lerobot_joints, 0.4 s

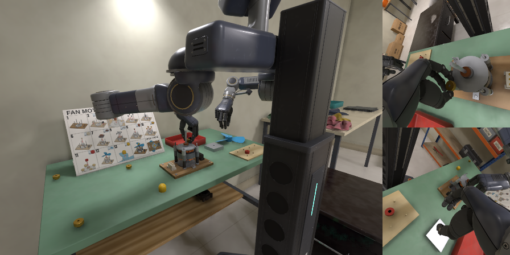R joints 73 96 -91 113 130 -76 -76, 320 -196 151, 0 0 -100, -34 94 0, 40, tips 15 19 124, 24 74 125, 6 74 125, -10 41 66, -21 39 59. L joints 28 83 -87 97 113 -82 -78, 357 25 111, 13 0 -99, 81 58 11, 8, tips 15 -33 123, 30 -63 125, 6 -50 120, -10 -42 56, -22 -42 51. Torso joints 527. Base. Camera -312 503 388, 78 -58 -26, -60 -80 -2
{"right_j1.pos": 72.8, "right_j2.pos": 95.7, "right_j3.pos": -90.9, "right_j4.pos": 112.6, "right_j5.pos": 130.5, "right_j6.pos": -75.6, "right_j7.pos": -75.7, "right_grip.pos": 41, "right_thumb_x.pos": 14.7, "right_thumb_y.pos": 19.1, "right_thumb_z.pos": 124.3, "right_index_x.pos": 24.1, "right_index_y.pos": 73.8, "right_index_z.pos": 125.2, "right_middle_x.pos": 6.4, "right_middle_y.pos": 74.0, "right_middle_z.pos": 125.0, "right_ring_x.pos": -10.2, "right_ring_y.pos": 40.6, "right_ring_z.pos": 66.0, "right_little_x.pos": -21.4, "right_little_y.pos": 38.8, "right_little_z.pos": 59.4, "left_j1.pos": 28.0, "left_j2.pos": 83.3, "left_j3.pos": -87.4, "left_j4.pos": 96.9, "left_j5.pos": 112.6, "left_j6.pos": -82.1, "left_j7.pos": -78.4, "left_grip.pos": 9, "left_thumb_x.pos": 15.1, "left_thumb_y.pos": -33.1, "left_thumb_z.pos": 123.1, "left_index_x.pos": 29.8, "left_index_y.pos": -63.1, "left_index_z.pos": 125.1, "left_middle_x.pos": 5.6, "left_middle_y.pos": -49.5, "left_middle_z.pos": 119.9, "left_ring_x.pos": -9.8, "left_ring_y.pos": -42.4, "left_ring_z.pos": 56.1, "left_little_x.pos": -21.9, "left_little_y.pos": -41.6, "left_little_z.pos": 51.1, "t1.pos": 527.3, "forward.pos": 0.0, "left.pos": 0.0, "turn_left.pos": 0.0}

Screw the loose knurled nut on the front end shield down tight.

{"right_j1.pos": 72.6, "right_j2.pos": 95.9, "right_j3.pos": -90.8, "right_j4.pos": 112.9, "right_j5.pos": 130.4, "right_j6.pos": -75.4, "right_j7.pos": -75.4, "right_grip.pos": 41, "right_thumb_x.pos": 14.8, "right_thumb_y.pos": 19.1, "right_thumb_z.pos": 124.3, "right_index_x.pos": 24.1, "right_index_y.pos": 73.8, "right_index_z.pos": 125.2, "right_middle_x.pos": 6.4, "right_middle_y.pos": 74.1, "right_middle_z.pos": 125.0, "right_ring_x.pos": -10.3, "right_ring_y.pos": 40.5, "right_ring_z.pos": 65.1, "right_little_x.pos": -20.6, "right_little_y.pos": 39.0, "right_little_z.pos": 59.6, "left_j1.pos": 29.1, "left_j2.pos": 83.4, "left_j3.pos": -87.4, "left_j4.pos": 98.6, "left_j5.pos": 112.5, "left_j6.pos": -81.9, "left_j7.pos": -76.0, "left_grip.pos": 0, "left_thumb_x.pos": 11.1, "left_thumb_y.pos": -43.9, "left_thumb_z.pos": 119.7, "left_index_x.pos": 26.6, "left_index_y.pos": -58.0, "left_index_z.pos": 124.0, "left_middle_x.pos": 5.5, "left_middle_y.pos": -47.4, "left_middle_z.pos": 119.3, "left_ring_x.pos": -9.8, "left_ring_y.pos": -42.8, "left_ring_z.pos": 55.9, "left_little_x.pos": -21.5, "left_little_y.pos": -41.6, "left_little_z.pos": 50.9, "t1.pos": 527.4, "forward.pos": -0.1, "left.pos": 0.0, "turn_left.pos": 0.0}
